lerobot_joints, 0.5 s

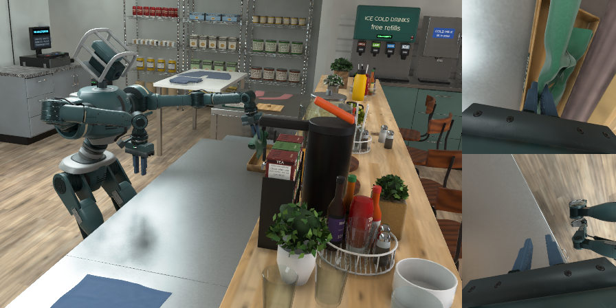R joints 121 50 -119 107 -72 80 -39, 440 -234 110, 0 1 -100, -100 1 0, 26. L joints 91 49 -77 54 77 -86 107, 621 465 120, 27 8 -96, 93 21 28, 7. Torso joints 323. Base. Camera 1518 -1496 749, -45 84 -32, 87 48 4
{"right_j1.pos": 121.1, "right_j2.pos": 49.6, "right_j3.pos": -118.7, "right_j4.pos": 107.0, "right_j5.pos": -71.9, "right_j6.pos": 80.4, "right_j7.pos": -38.5, "right_grip.pos": 23, "left_j1.pos": 90.6, "left_j2.pos": 48.9, "left_j3.pos": -76.9, "left_j4.pos": 53.6, "left_j5.pos": 76.6, "left_j6.pos": -85.5, "left_j7.pos": 106.8, "left_grip.pos": 7, "t1.pos": 322.7, "forward.pos": 0.0, "left.pos": 0.0, "turn_left.pos": 0.0}

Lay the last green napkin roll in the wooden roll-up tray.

{"right_j1.pos": 121.2, "right_j2.pos": 49.6, "right_j3.pos": -118.7, "right_j4.pos": 107.1, "right_j5.pos": -71.9, "right_j6.pos": 80.4, "right_j7.pos": -38.5, "right_grip.pos": 23, "left_j1.pos": 80.1, "left_j2.pos": 53.8, "left_j3.pos": -75.7, "left_j4.pos": 62.2, "left_j5.pos": 72.3, "left_j6.pos": -67.8, "left_j7.pos": 110.1, "left_grip.pos": 6, "t1.pos": 322.8, "forward.pos": 0.0, "left.pos": 0.1, "turn_left.pos": 0.0}
